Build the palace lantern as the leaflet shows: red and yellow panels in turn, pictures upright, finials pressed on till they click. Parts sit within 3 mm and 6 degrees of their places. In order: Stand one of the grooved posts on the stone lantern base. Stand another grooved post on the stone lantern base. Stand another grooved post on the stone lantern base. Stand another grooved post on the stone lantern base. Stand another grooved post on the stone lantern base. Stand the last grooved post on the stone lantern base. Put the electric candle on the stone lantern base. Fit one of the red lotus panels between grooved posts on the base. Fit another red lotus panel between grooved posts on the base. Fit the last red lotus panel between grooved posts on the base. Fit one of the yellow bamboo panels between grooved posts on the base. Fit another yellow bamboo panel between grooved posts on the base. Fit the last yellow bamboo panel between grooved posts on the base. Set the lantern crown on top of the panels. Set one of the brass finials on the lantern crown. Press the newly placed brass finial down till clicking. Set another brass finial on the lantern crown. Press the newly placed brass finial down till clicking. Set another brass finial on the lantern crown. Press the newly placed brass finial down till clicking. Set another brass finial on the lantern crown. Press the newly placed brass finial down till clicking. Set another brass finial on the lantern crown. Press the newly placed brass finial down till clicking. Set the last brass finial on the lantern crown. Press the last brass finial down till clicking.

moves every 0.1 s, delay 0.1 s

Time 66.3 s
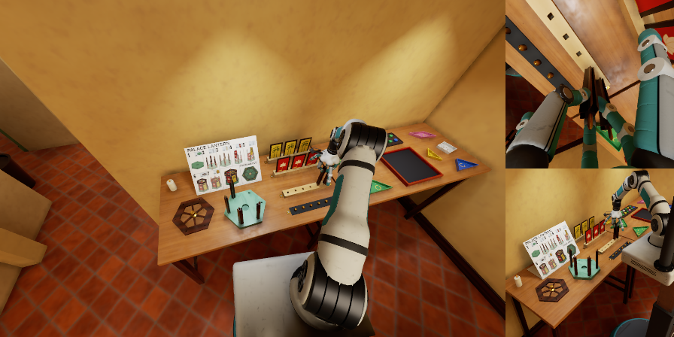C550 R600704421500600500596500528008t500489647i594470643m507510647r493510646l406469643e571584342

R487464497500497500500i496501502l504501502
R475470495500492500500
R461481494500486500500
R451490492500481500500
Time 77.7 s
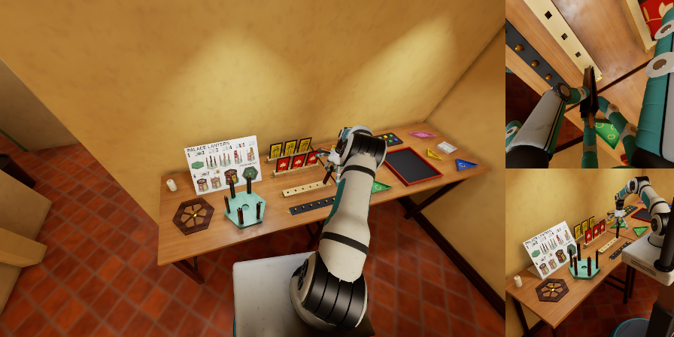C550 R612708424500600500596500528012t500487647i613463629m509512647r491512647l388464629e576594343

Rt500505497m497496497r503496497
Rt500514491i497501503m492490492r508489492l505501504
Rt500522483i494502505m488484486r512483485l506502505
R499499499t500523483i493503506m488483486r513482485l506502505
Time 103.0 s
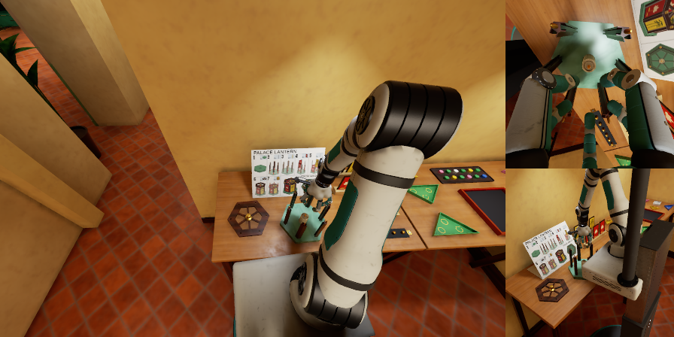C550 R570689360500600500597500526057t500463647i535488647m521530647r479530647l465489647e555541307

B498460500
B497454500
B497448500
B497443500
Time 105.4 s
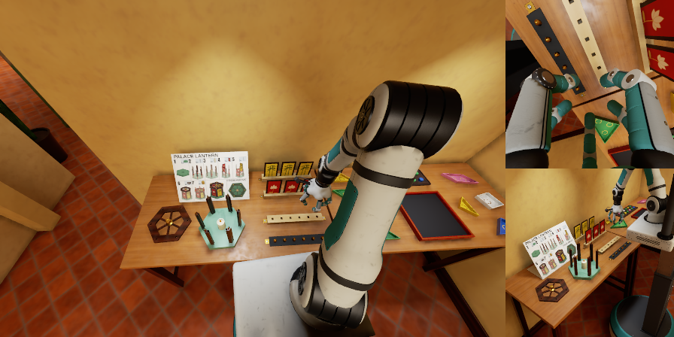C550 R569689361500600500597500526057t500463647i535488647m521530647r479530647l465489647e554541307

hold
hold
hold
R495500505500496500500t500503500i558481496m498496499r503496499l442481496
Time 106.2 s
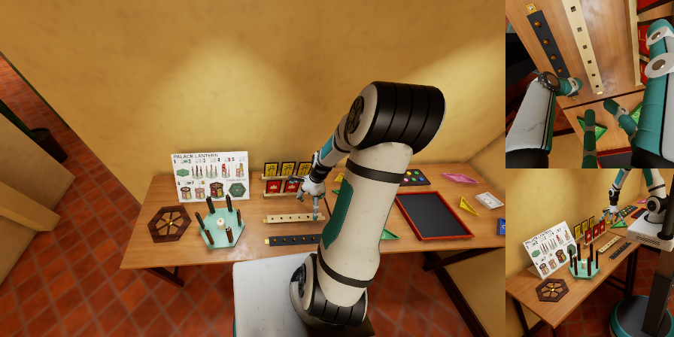C550 R563690368500600500591500542041t500471647i607465634m517523647r483523647l393465634e552542310

R471501532501468500500t500505500m496495500r504495500
R471501532500467501500t500503500m499498500r501498500
R472501530500467501500t500505498i499500501m497495498r504495498l501500501
R473502530501467500500t500502500i501500500m499498500r501498500l500499500
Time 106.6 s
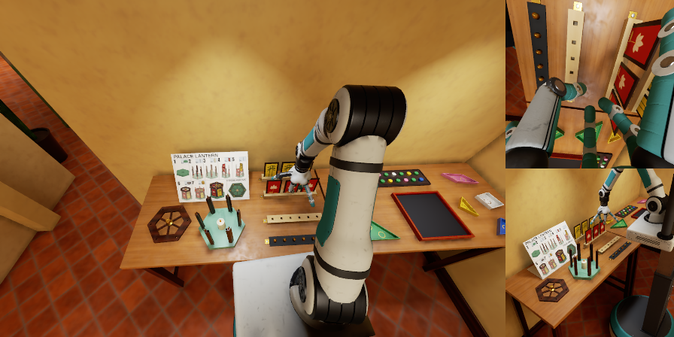C550 R550690382500600499561500579027t500479647i612464629m513517647r487518647l387464629e546547318

R472501531501467500500t500502499i500500501m498497499r502497499l500500501
R470501533500468501500t500505497i496501504m496495497r504495497l504501504
R470503534500469501500t500500501i499500500m500501500r499500500l500501500
R474511529500475500500m501502501r499501501l499500499
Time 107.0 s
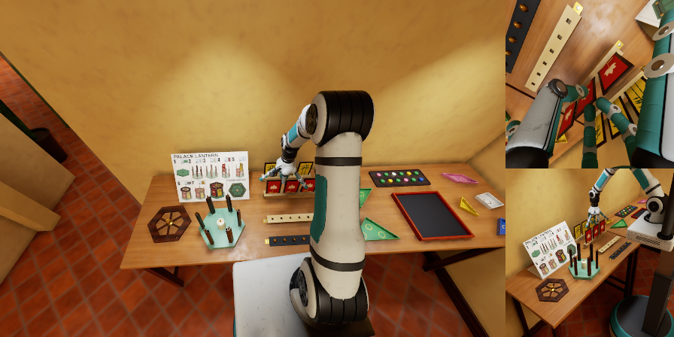C550 R537691396500600499516500599016t500484644i611464631m509513645r491513645l389464631e540553326

R480519522501483500500t500497502i503499497
R489529513501491501500i502499498m501501501l496498496
R496535504l497499497
R500533500i504499496l498499498
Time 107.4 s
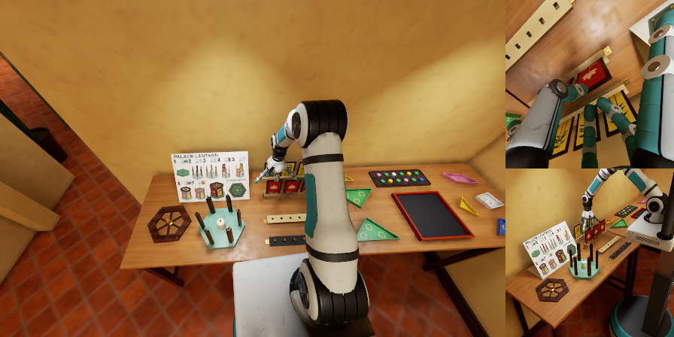C550 R529702404500600499493501600021t500481647i610464632m511515647r489515647l388464630e536563334

R501525499501500500500
R502518499
R501513498i503499497
R501507499
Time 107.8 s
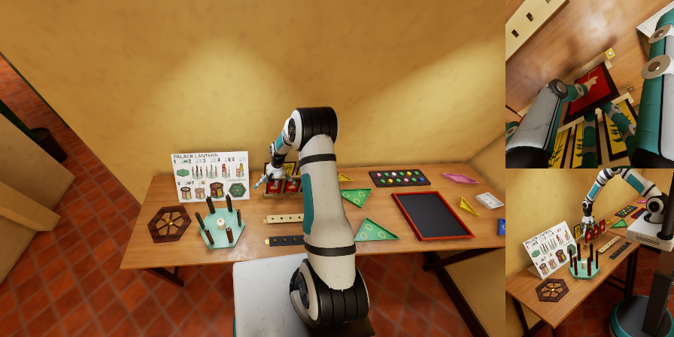C550 R529713404500600500493500600022t500481647i610464632m511515647r489515647l387463629e535570340

R501502499
Ri504499496
hold
Ri503499497
hold
Rt500503500m498497500r502497500
Rt500505500m497496500r503496500
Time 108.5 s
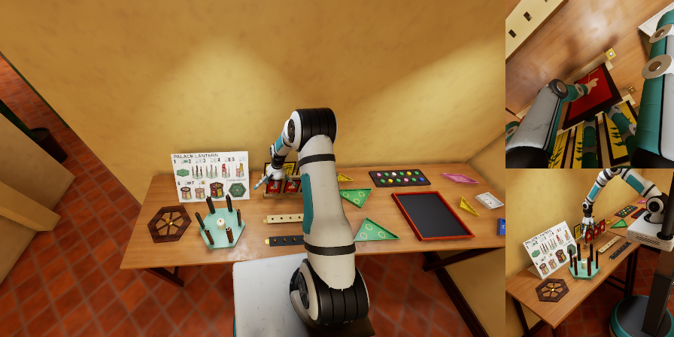C550 R529714404500600500493500600022t500481647i611464631m511515647r489515647l387463629e535571341

Rt500505500m497496500r503496500
Rt500505500m497495500r504495500
Rt500505500m497495500r504495500
Rt500505500m496495500r504495500
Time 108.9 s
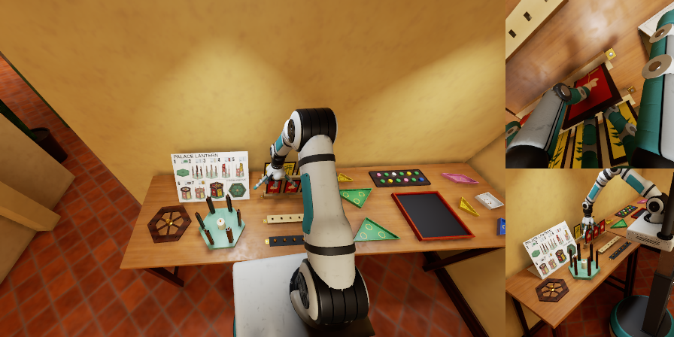C550 R529714404500600500493500600011t500487647i611464631m508511647r492511647l387463629e535571341

Rt500505500m496495499r505494501
Rt500501499m494494501r504495501
Rt500508495i501499499m494493495r506493494l502501501
Rt500516489i498500501m490488488r510487487l504501504
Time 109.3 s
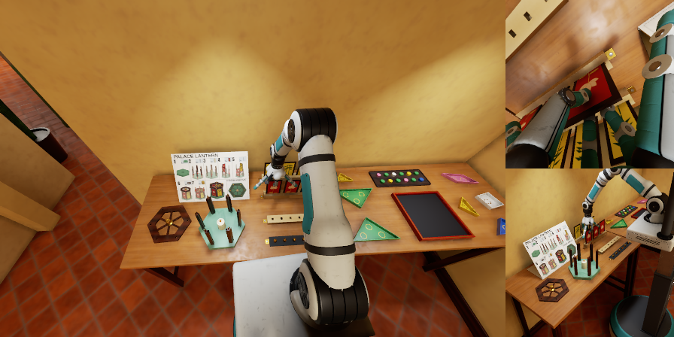C550 R529714404500600500493500600004t500490648i611464631m507508649r494508651l387463629e535571341

Rt500522484i495501504m487484482r514483482l506502505
Rt500520486i494502505m487484485r513483484l506502505
Ri494502505r513482485l508503507
Rt500518488i494502505l505502504
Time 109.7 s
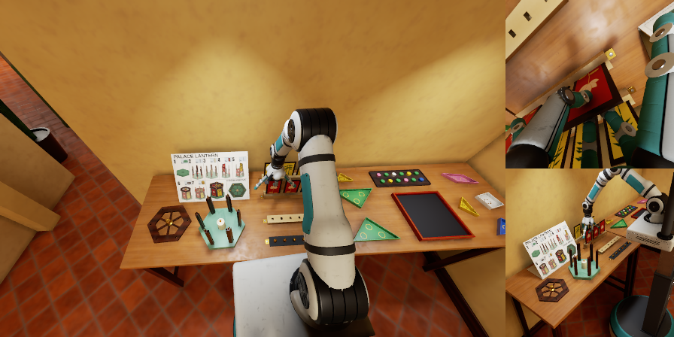C550 R529714404500600500493500600001t500493645i607465635m506507647r494507647l394466636e535571341

Ri494502504
hold
hold
R501493499i495502503l501500500
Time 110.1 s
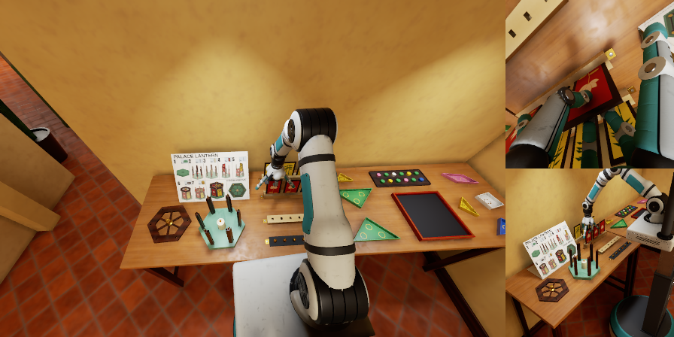C550 R529714404500600500493500600001t500493645i599467640m506507647r494507647l399468640e535571341

R501485499i494502503
R501474499t500519487l502500501
R501466499i496502502l505501503
R500464499i496502502m488484487l506502503
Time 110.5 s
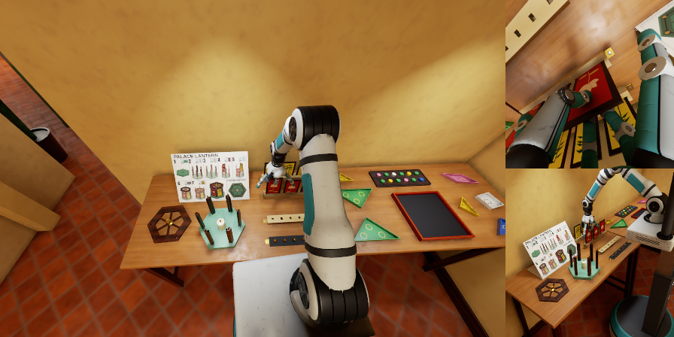C550 R529708404500600500493500600001t500493645i593469643m506507647r494507647l401468640e536567338

R500467499
R501479499
Rr514482485l504502502
hold
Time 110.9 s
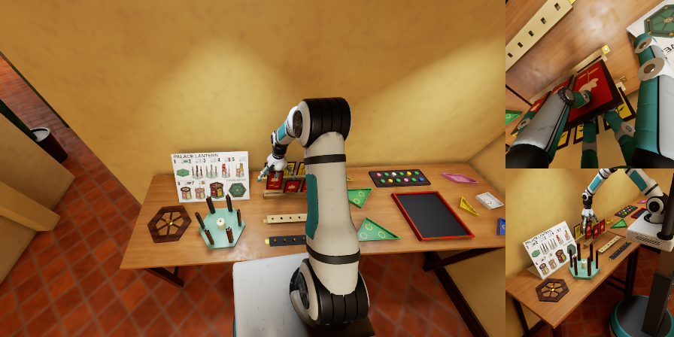C550 R529695404500600500493500600001t500493645i590471645m506507647r494507647l407470643e536560332

hold
hold
hold
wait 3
R492490489
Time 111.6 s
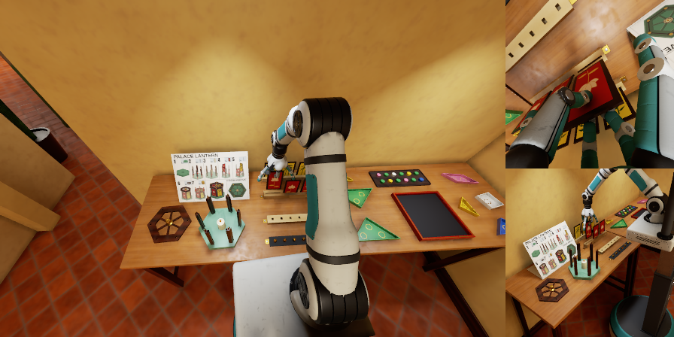C550 R529695404500600500493500600001t500493645i590471645m506507647r494507648l410471645e536560332

R482481478
R475475471
R472473468501500500500
R470471467
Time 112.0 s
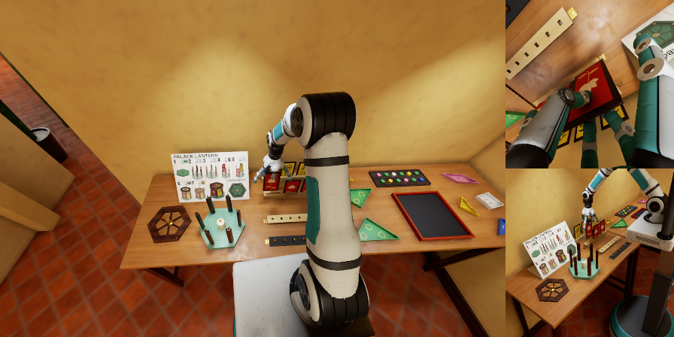C550 R522689396500600500493500600001t500493645i590471645m506507647r494507648l410471645e533553325

R470471467500499500500
R471472468500499500500r513485487
R471472468
R477477473
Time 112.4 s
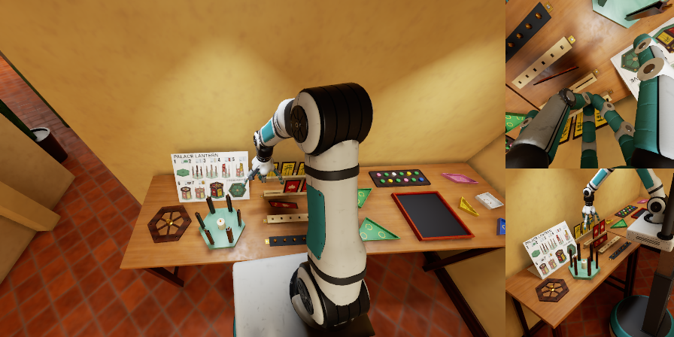C550 R509676383501600502492498600000t500496644i590471645m506505646r495505647l410471645e529543311

R489488486
R499497497500500501500
hold
Rt500513491i495501502m489488490r511488489l505501502
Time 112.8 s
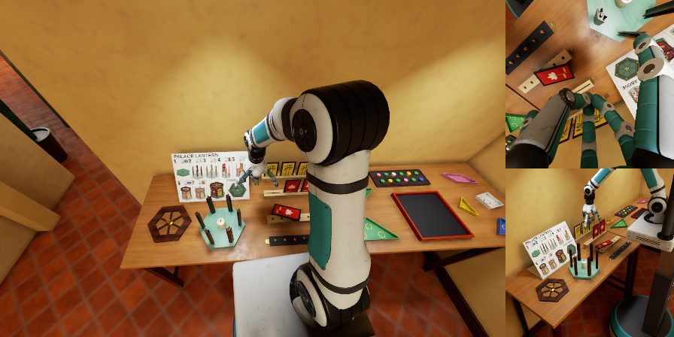C550 R503670376500600502492498600000t500496644i590471645m506505646r495505647l410471645e529539304

Rt500506496i493502503m493494495r507493494l507502503
Rt500496501i503499498m499503500r501502500l498499499
Rt500492500i511496494m502506501r498506501l490496495
Rt500492500l489496494
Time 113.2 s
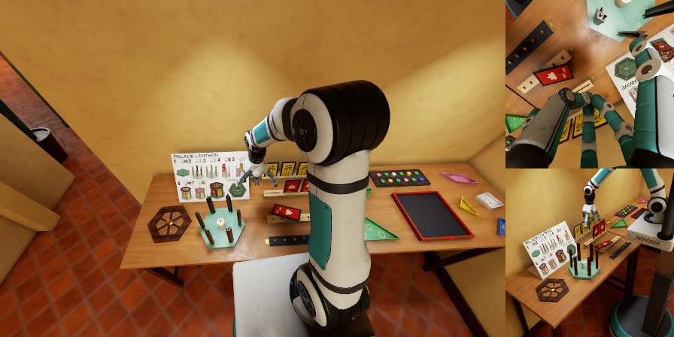C550 R503671376500600502492498600000t500494644i586472647m507506646r494505647l414472647e529539304

Rt500492500i511496493m502505500r494510504l490497494
Rt500491500i510497493m502505500r493510505l492498495
Rt500490501i510497493m503505500r493510504l492497494
Rt500488502i510497493m503505500r493511504l492497494
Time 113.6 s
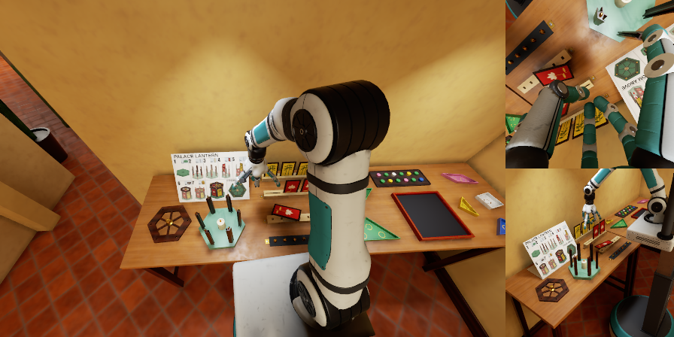C550 R503671376500600502492498600017t500484644i600467638m509512647r489515651l402468640e529539304

Rt500486503i508497494m503504500r492511503l493498494
Rt500486503m503504500r492511503l492498494
Rt500486502m503504500r492511502l494498495
Rt500486501m503504500r492511502
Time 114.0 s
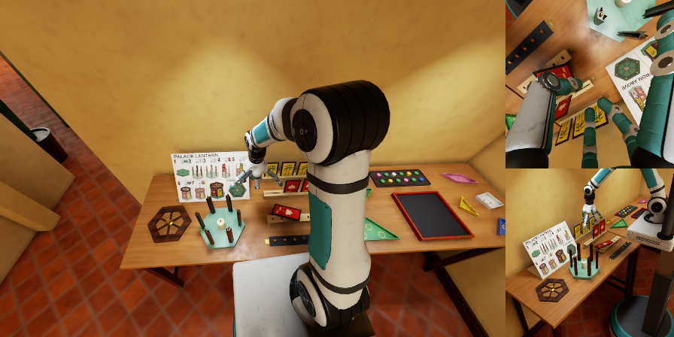C550 R503671376500600502492498600042t500468647i610464631m512517647r480528655l393465633e529539304

Rt500487500m503504500r492511501
Rt500487499i500500499m504505500r492511500
Rt500486499m504506501r493510500
R506503499500501500500t500488499m505506501r493510499
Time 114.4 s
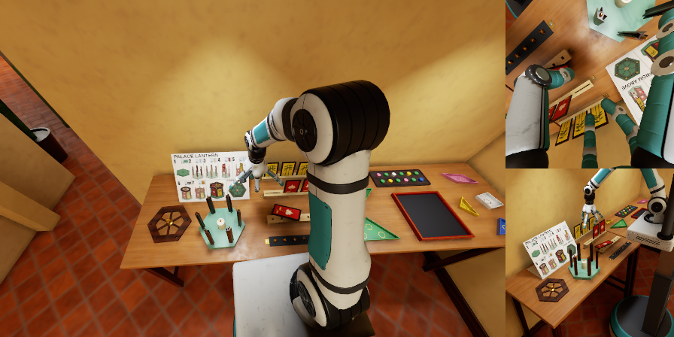C550 R503671376500600502492498600068t500451648i611464630m516522646r470541656l389464630e529539304

R513509499499503500500m505507501r493509499
R522516498497505501500m505506500r494507498
R530523497496508501500m505507500r494508498
R537528497496510501500m505507501r495508498
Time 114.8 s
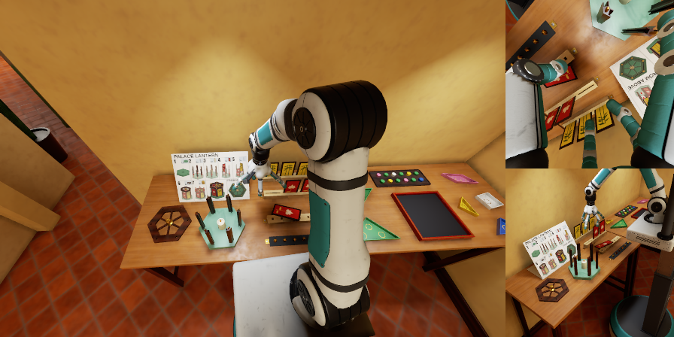C550 R508675376500600500496500600091t500439647i609464631m521529647r462552655l389464630e530540307

R540530496496512501500m505508501r494509498
R540531496495514501500m505507500r494508497
R540532495495515501500m505507500r495506498
R541532496495515500500m505507499r496506497
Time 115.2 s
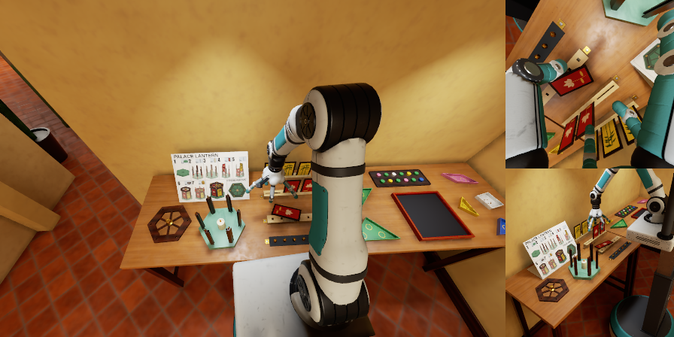C550 R524688374497600493514507599106t500439647i609464631m527538648r456561653l389464630e535546316

R541531496495515499500m505507499r495507497
R541531496495515499500m505507499r496506497
R540532496495515499500m504506499r495507496
R540532496495515499500r495506496
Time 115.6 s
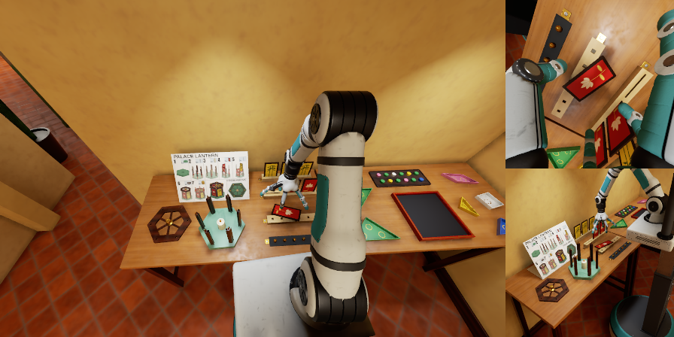C550 R541702373495599486537515592119t500439647i609464631m533546647r450569650l389464630e543554327

R540531496494513499500m502502500r495507496
R540532496494511499500m501501500r494508495
R539533496495510499500r494508495
R528533497497507499500r495507495
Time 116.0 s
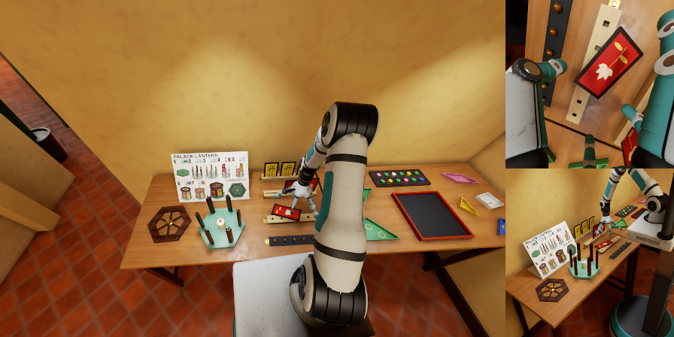C550 R558717371492597478554523581128t500439647i609464631m536549647r444576645l389464630e555566337

R514532498499504499500r495507495
R504528498500501499500r496506495
R501521499t500501500r496506495
R500512499r496505495
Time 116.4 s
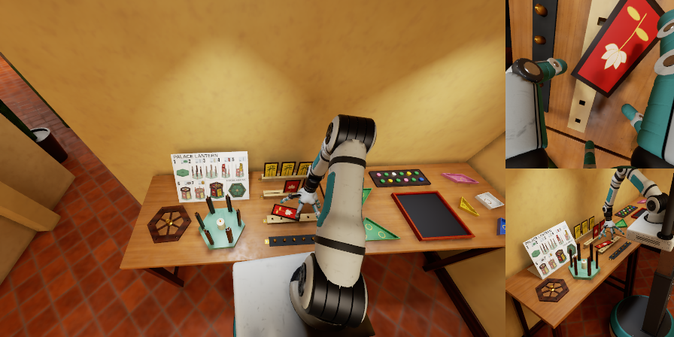C550 R566731370491596475560525576136t500439647i609464631m536549647r438585639l389464630e561579343

Rr496506495
R500500499t500501499r496506494
Rt500502499
hold
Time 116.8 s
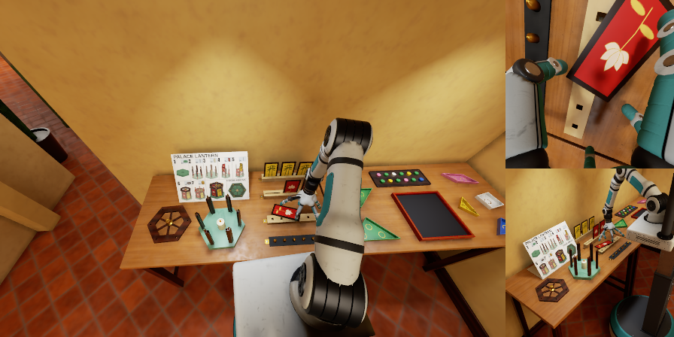C550 R566734370491596475560525576140t500440647i609464631m536549647r434592633l389464630e561581344

hold
Rt500501500
R499499500
hold
hold
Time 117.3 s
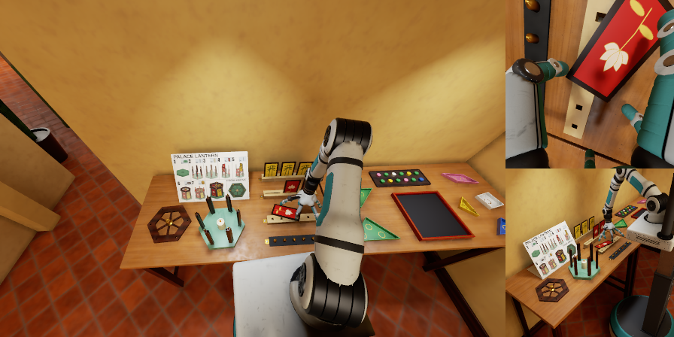C550 R566734371491597475560525576141t500442646i609464631m536549647r432594630l389464630e561581344

hold
R500503498i501500499
R499507496
R498509496
R498508496i501500499
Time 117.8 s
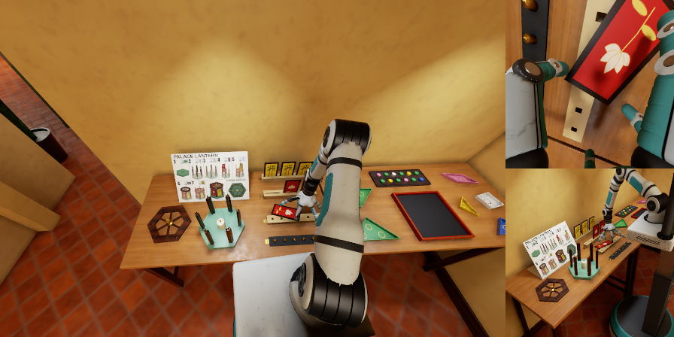C550 R566736370491597475560525576141t500442646i609464631m536549647r432594630l389464630e561582345

R499508495
R499508496
R499505497
Ri501500499
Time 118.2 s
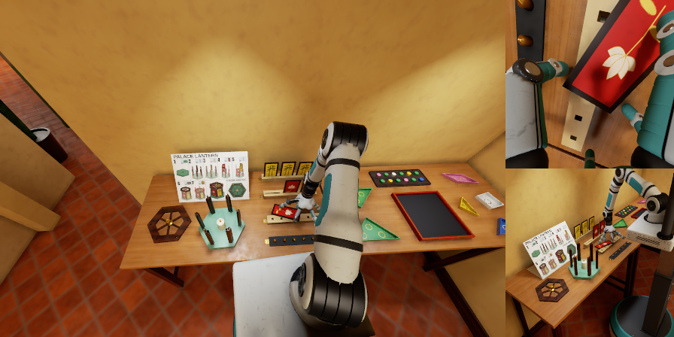C550 R565740369491597475560525576141t500442646i609465631m536549647r432594630l389464630e561585346

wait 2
Rt500506500m498497500
Ri501499499
Rt500506500m498497500
Rt500506500m498497500
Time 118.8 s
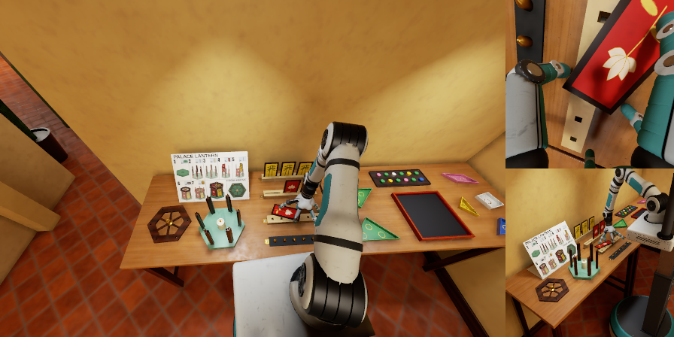C550 R565740369491597475560525576136t500447646i608465631m535548647r432594630l389464630e561586346

Rt500506500m498497500
Rt500506500m498497500
Rt500506500m498497500
hold
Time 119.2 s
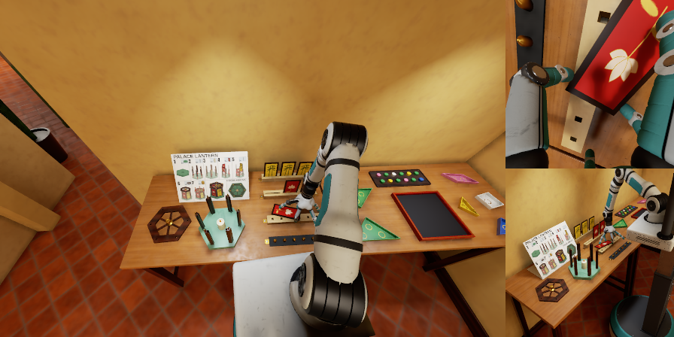C550 R565740369491597475560525576131t500453646i608464631m533546647r432594630l389464630e561586346

Rt500505500
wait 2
R500492503t500501500
R499485506
R498483507501500499500
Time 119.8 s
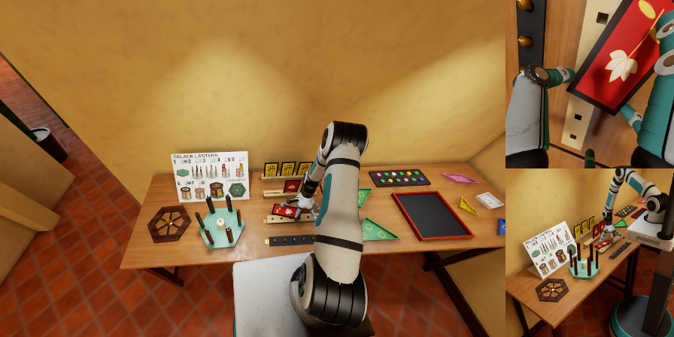C550 R565738370491597475560525576131t500454647i608464631m533547647r432594630l389464630e561585346

R496484506503500499500
R495485504505500499500
R494485504506500498500
R493486503506500498500
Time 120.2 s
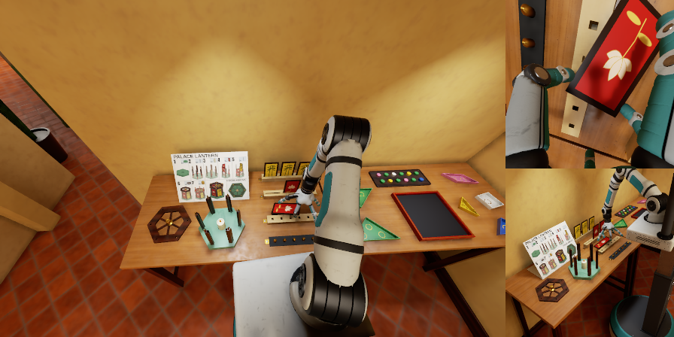C550 R563732372493598480560520577131t500453647i608464631m533547647r432594630l389464630e559579343

R491486502506500498500
R491487501506500498500
R490487501506500498500
R489488500506500498500
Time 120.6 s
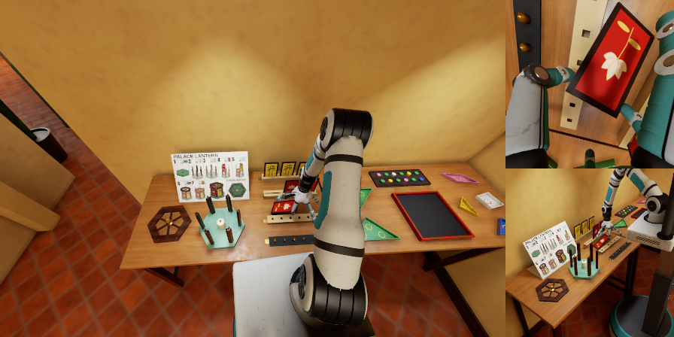C550 R559726374496599489561510579131t500453647i608464631m533547647r432594630l389464630e555571340

R488489499506500499500
R487490498506500499500
R487490498505500499500
R487490500
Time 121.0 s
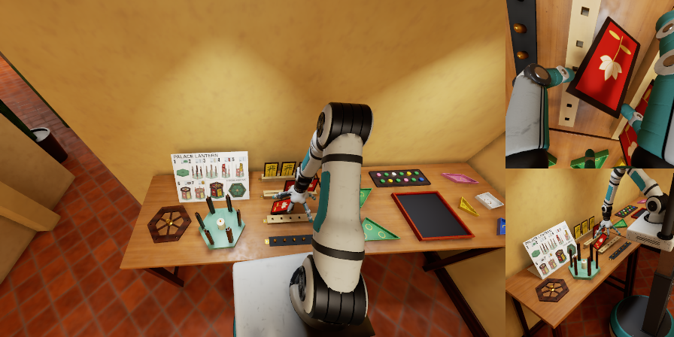C550 R554722374499600498561502579131t500453647i608464631m533547647r432594630l389464630e551565336

R488490503
R488491503
R486491504500500500500
R486491504
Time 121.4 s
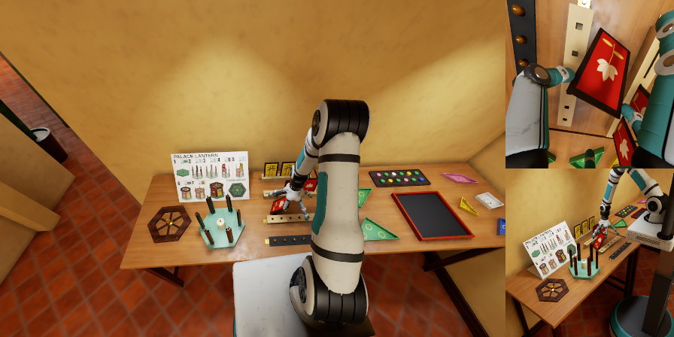C550 R548718375499600499561501579131t500453647i608464631m533547647r432594630l389464630e547562334

R486492504
R486493504
R485493504
R485494504
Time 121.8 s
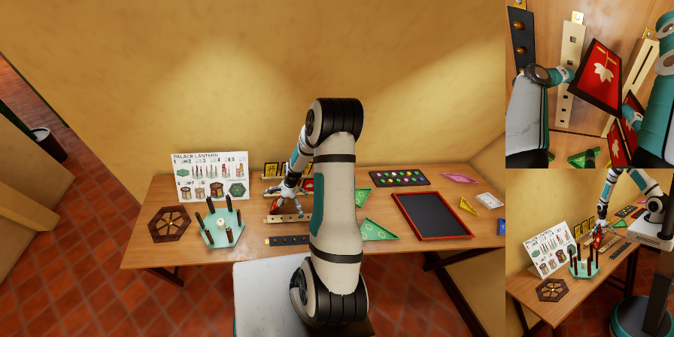C550 R542715377499600499561501579131t500453647i608464631m533547647r432594630l389464630e543560333

R484496504
R484497504
R484497504
R485498504
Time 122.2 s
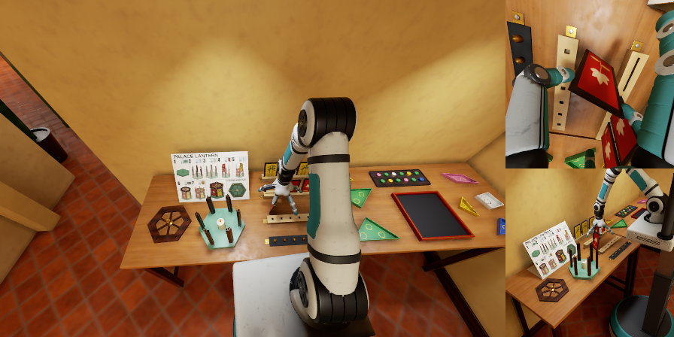C550 R534713380499600499561501579131t500453647i608464631m533547647r432594630l389464630e538560333

R486500504
R492500502
R498499500
hold
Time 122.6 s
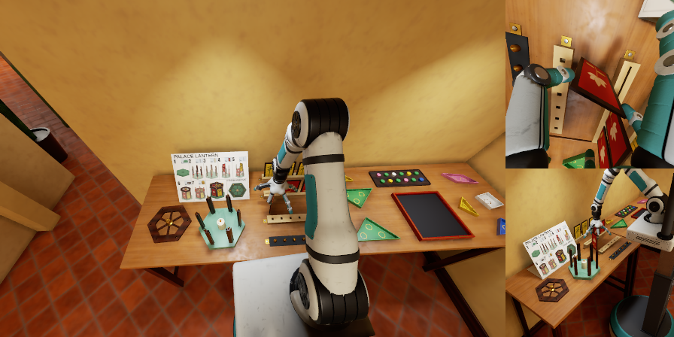C550 R530713381499600499561501579131t500453647i608464631m533547647r432594630l389464630e535561333

hold
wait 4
R501493499
R501485500
R501474500500501500500
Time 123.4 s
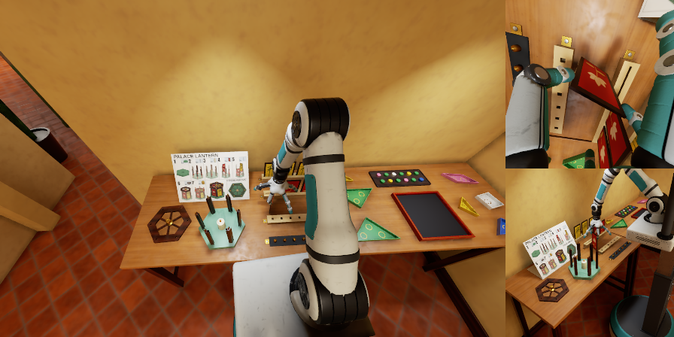C550 R529712381499600499561501579131t500453647i608464631m533547647r432594630l389464630e535560332

R501466502500505500500
R501459509500516500500
R500458516500527500500
R500467518500533500500
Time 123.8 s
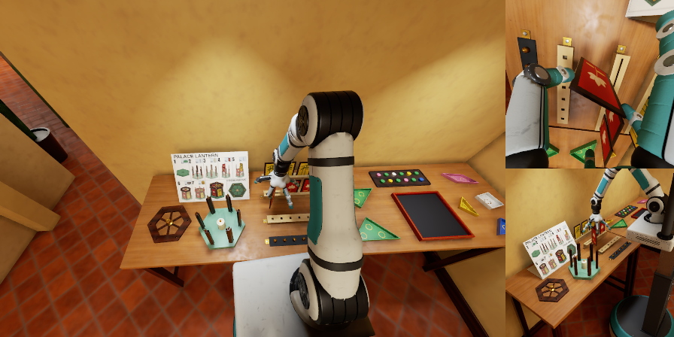C550 R530698383499600500570501572131t500453647i608464631m533547647r432594630l389464630e536552325

R500480517499535500500
R500490516499535500500
R500496515500535500500
R500502516501534500500
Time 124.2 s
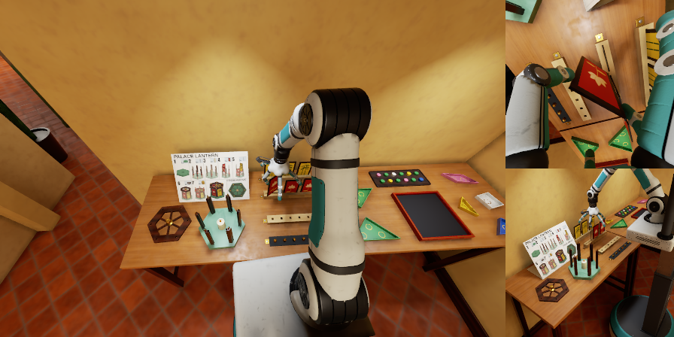C550 R529688391499600499596501528131t500453647i608464631m533547647r432594630l389464630e537550323

R500507516500533500500
R500516514500527500500
R500523512501519500500
R500524506501510500500
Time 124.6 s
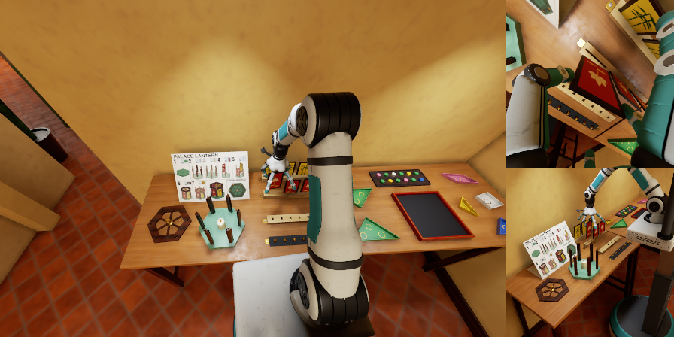C550 R529692398499600499598500480131t500453647i608464631m533547647r432594630l389464630e536556328

R500518501
R501509499
hold
hold
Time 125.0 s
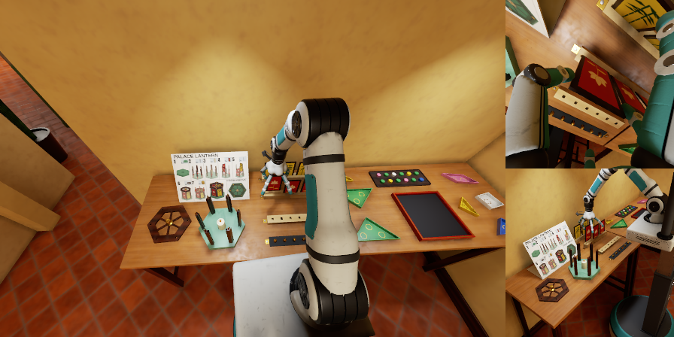C550 R528700400499600500596500472131t500453647i608464631m533547647r432594630l389464630e536561333

hold
R501500499
R500502498
R500504498
